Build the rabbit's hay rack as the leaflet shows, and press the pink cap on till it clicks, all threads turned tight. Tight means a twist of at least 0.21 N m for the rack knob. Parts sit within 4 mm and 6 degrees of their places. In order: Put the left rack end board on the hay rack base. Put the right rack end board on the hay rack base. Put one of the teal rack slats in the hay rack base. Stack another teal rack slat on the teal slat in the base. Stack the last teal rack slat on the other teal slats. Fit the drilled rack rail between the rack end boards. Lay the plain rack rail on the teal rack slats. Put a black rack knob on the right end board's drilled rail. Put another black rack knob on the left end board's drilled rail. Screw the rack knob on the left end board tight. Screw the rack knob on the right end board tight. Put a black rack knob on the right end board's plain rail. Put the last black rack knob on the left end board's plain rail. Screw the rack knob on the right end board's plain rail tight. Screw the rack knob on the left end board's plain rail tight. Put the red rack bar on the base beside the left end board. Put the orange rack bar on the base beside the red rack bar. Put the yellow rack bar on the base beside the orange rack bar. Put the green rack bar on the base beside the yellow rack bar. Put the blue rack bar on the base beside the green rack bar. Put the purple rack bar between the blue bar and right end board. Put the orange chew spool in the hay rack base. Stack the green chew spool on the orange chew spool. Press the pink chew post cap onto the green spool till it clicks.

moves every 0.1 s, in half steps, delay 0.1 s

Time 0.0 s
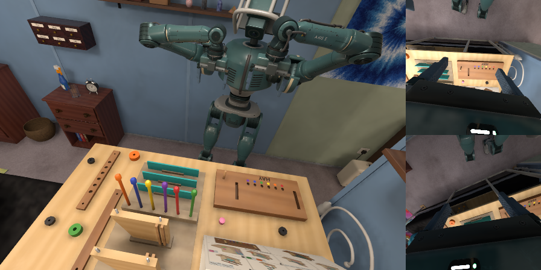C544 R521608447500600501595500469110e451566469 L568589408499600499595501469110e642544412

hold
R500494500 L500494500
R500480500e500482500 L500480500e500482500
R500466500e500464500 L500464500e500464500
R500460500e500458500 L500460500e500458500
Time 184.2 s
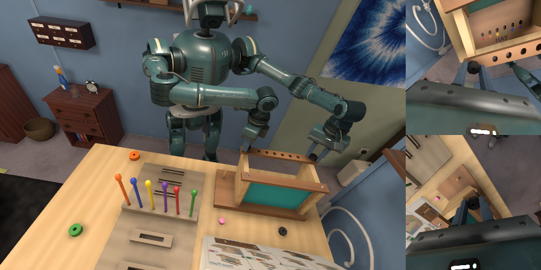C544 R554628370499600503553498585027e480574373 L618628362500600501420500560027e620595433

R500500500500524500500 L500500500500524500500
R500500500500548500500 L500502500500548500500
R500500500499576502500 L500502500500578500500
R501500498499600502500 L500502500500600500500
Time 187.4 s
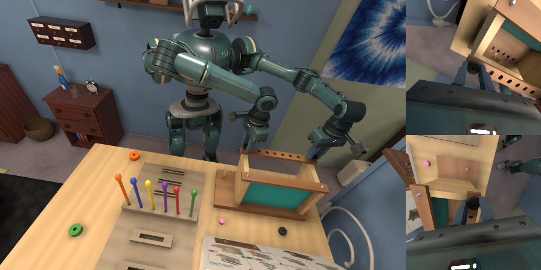C544 R554629369498600502477498597027e483554381 L618628362500600500401500487027e622587435

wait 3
L500502500
hold
hold
R500500500500500500514 L500502500500500500514
hold
hold
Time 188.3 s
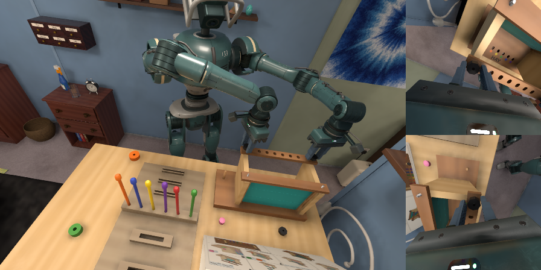C544 R554629369498600502477498597037e483554381 L618628362500600501401500487036e622587435

hold
R500498500500488500500 L500498500500488500500
R500500500500464500500 L500500500500464500500
R500500500500436500500 L500500500500436500500e502498504
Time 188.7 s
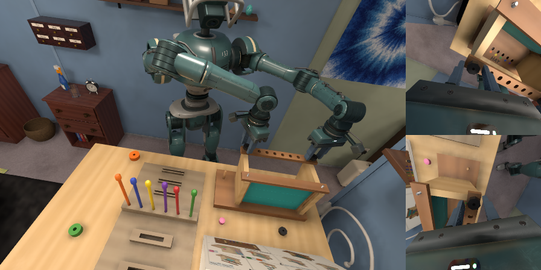C544 R554628369498600501470498595041e483554381 L618628362500600500402500479041e622587435

R501500498500410500500 L500500500500410500500
R501500498498396499500 L500498500498396499500
R501500498498392499500 L500500500498392499500
R500500500500392500500 L500500500500390500500
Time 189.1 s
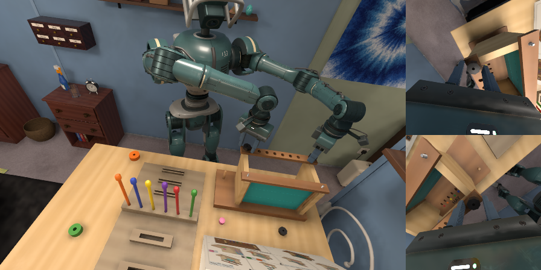C544 R554628369499600500421499562041e482558379 L618628361500600500431500428041e622588435

R500500500500390500500 L500502500500390500500e500500500
R501500498500388500500 L501502498500390500500
R501500498501390498500 L501498498500390500500
R503500500501390498500 L500500500500388500500
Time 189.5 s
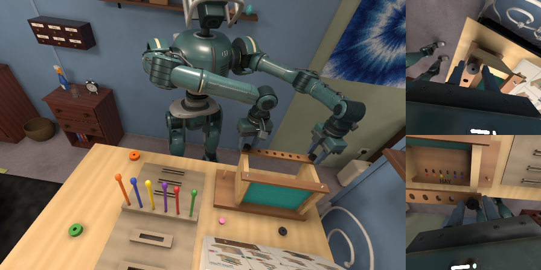C544 R554628369499600500402499482041e481562377 L618628361500600499507499400041e622588435

R502502501498390499500 L500500500500390500500
R502500501498390499500 L500500500500392500500e500500503
R502500501500390500500 L500500500500390500500
R500500500500392500500e497508498 L500500500500390500500
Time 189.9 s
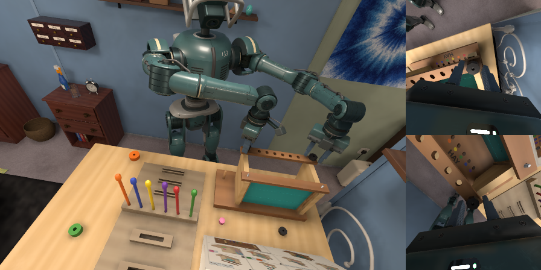C544 R555628369501600500458500409041e480566375 L619628361501600500586499449041e622589435

R502500501501392498500 L500500500500390500500
R500500503501390498500 L500500500500390500500
R499500502500388500500 L499500502500390500500
R499500502498390499500 L500500500498390499500e500504500
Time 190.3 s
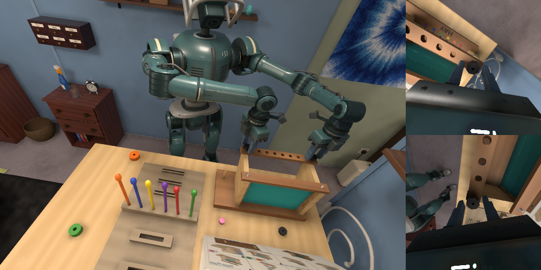C544 R555628370501600502539501408041e480569374 L618628361500600500595500530041e622591434

R500502503500390497500 L500500500498388499500
R499500502500390500500 L500500500500390500500
R500500500500388500500 L498500499500390500500
R500502500500390500500 L500500500500390500500e499502502
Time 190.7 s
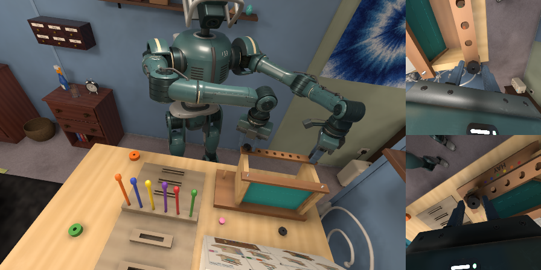C544 R555628370501600503595500468041e480572373 L618628361501600500541499591041e621592434

R497500500498390499500 L500500500499388502500
R499500502498390499500 L502500501498390499500
R497500500500390500500 L500500500500390500500
R498500499500402500500 L498500499500404500500
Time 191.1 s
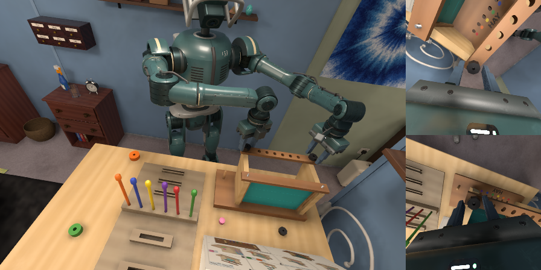C544 R554629370499600502587499550041e480574373 L618628362501600500458500591041e620594433

R498500499500426500500 L500502500500426500500
R500500500500454500500 L500500500500452500500
R500500500500480500500 L500500500500480500500e503494502
R500500500
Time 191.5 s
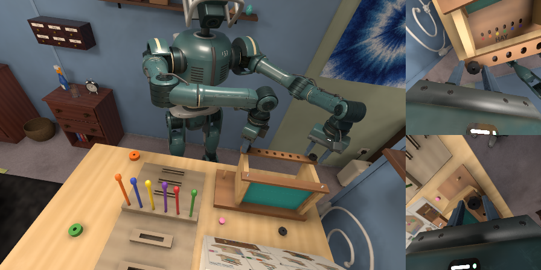C544 R554628370499600502553499585041e480575373 L618628361500600500421500561041e619595433

Re502492501
R500500500500500500500
R500500500
hold
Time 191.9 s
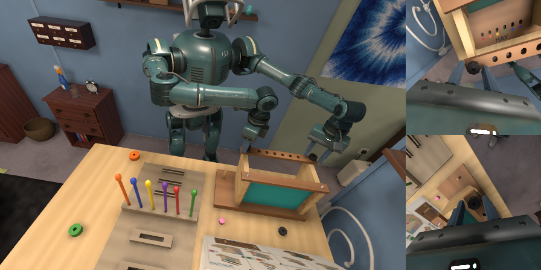C544 R554628370499600502553499585041e480575373 L618628361500600500421500561041e620594433

hold
R500500500500500500460 L500500500500500500460
hold
hold
hold
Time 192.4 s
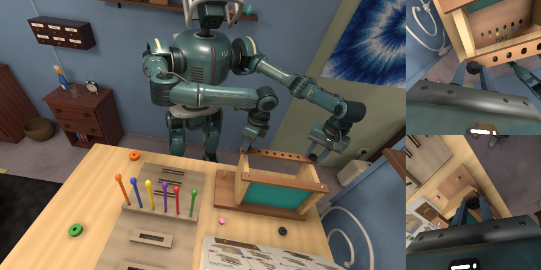C544 R554628370499600502552499585027e480575373 L618628361500600500421500561031e620594433

hold
hold
R500500500500504500500 L500500500500504500500
R500500500500524500500 L500500500500522500500
R500500500500548500500 L500500500500548500500
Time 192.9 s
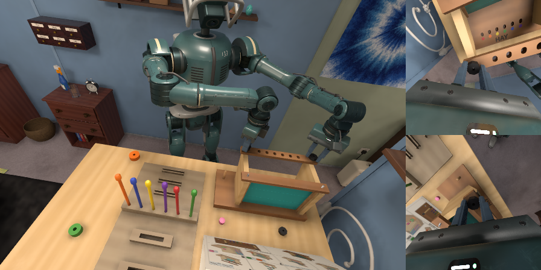C544 R554628370499600502556499583027e480575373 L618628361500600500423500564027e620594433

R500500500500576500500 L500500500500578500500
R503500500502600501500 L500500500500600500500
R503500500502610501500 L500500500500608500500
R501500498500610500500 L500500500500610500500
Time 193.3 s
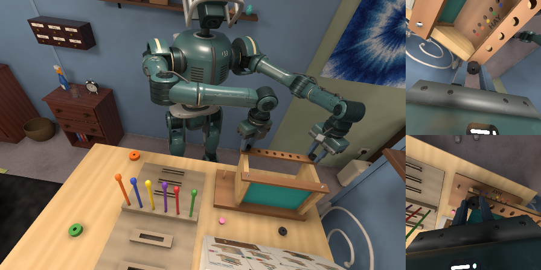C544 R554628370500600503590499544027e480574373 L618628361501600500465500594027e620594433

R500500500500610500500 L500500500500610500500e506488505
R501500498502610501500e500484503 L500500500500610500500
R501500498502610501500 L501500498500610500500
R500500497502610501500 L500500500501610498500
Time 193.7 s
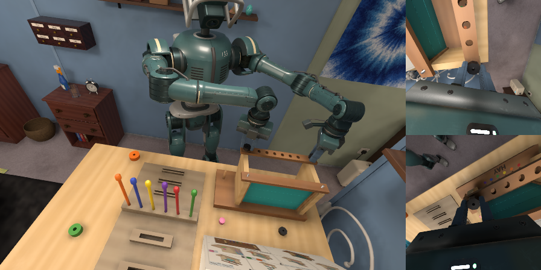C544 R555628370501600502588500453027e480572374 L618628361500600499556500583027e622592434

R498500499500612503500 L500500500501612498500
R500500497502610501500 L501500498501610498500
R501500498502612501500 L501500498501610498500
R498500499502610501500 L500500500501610498500
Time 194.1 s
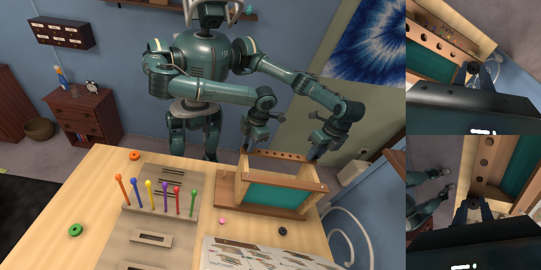C544 R555628369502600501522501403027e479569374 L618628361500600499599500513027e622591435

R498500499502610501500e503480505 L500500500501610498500e504488501
R498500499502612501500 L501500498501612498500
R500500500502610501500 L501500498501610498500
R498500499502610501500 L500500500500610500500
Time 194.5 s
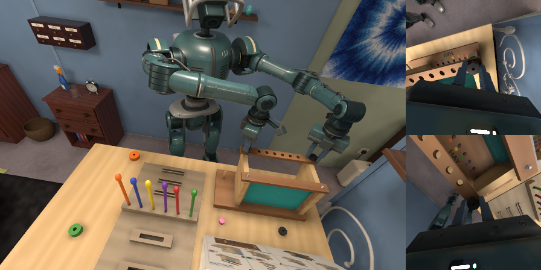C544 R555628369501600500442500418027e480565375 L618628361500600500576500435027e622589435

R497500500502610501500 L500500500500610500500
R499500502502610501500 L500500500498610499500
R499500502502610501500 L500498500498610499500e503490500
R499500502500610500500 L500498500500612500500
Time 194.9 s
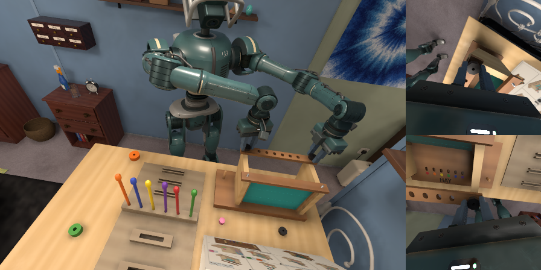C544 R554629369500600500402499479027e481562376 L618628361499600500512500401027e622589435

R499498502500612500500e507478511 L500498500500612500500
R497498500502612501500 L500498500498610499500
R499498502502612501500 L500498500500612500500
R499498502500606500500 L500498500500606500500
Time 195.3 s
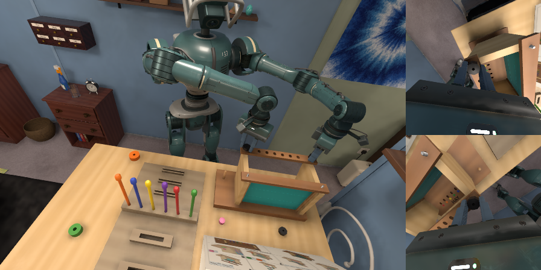C544 R554629369499600501427499568027e482558378 L618628361500600500426500433027e622588435

R499498502500586500500 L500498500500586500500e502492504
R499498502500562500500 L500500503500562500500
R500498500500532500500 L502498501500532500500
L500498500500512500500
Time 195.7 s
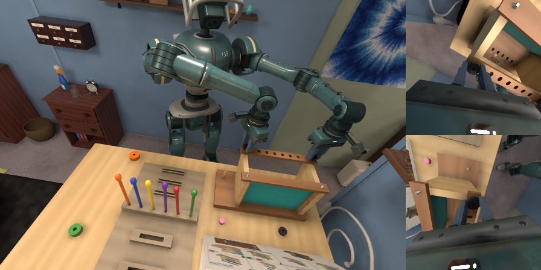C544 R554629369499600501475498597027e483555380 L618628361500600501401500484027e622587435

hold
R499500502499500502500
hold
R500498500500500500500
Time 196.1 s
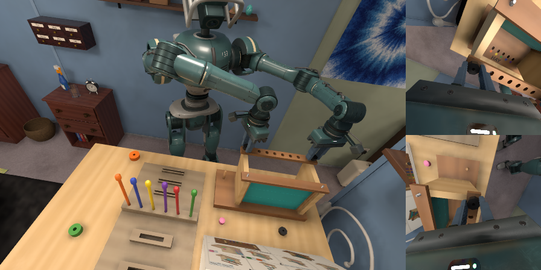C544 R554629370498600501477498597027e483555380 L618628361500600501401500487027e622587435

R500498500
hold
hold
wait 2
R500498500500500500514 L499498502498500499514
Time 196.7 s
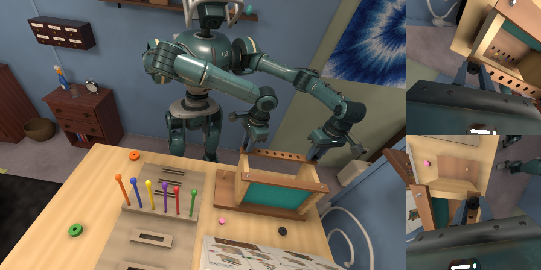C544 R554629369498600501477498597027e483555380 L618628361500600501401500487027e622587435

hold
hold
hold
R500502500500488500500 L501500498502486501500
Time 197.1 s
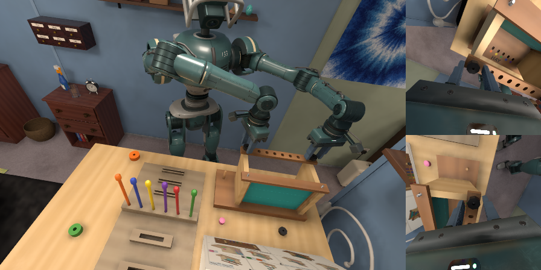C544 R554628369498600501477498597041e483555380 L618628362501600500401501487041e623587435

R500502500500464500500 L500500500500464500500
R500500500500436500500 L500500500500438500500
R498500499500412500500 L502500501500412500500
R501500498500396500500 L500500500500394500500e500502500
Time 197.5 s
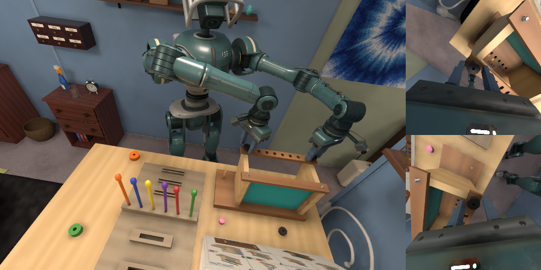C544 R554628369498600501444498583041e483556379 L618628362500600500412500453041e622587435

R501500498500390500500 L500500500500388500500
R501500498498388499500e493512492 L500500500500388500500
R500500500498390499500 L500500500500392500500
R500500500501388498500 L500500500498390499500
